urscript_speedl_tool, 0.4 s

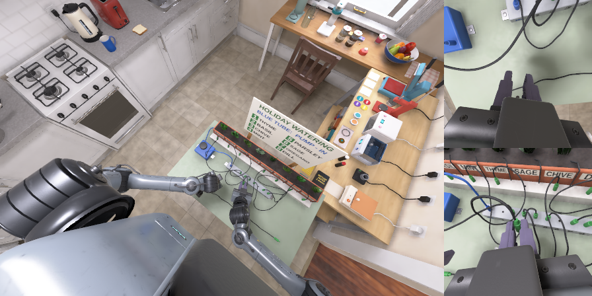R 116 847 64, 21 70 68, 96 0 -30, 11. L -35 863 96, 8 98 19, 51 12 -85, 21. Base. Camera 1891, 0 95 32, 100 0 0

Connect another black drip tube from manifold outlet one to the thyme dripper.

speedl(in_tool([0.022, -0.116, 0.151, 0.00, 0.06, 0.01]), a=5) # right
rq_move(254) # right
speedl(in_tool([-0.193, -0.068, 0.041, -0.19, -0.31, 0.55]), a=5) # left
rq_move(197) # left
set_base([0.000, 0.000, 0.000])
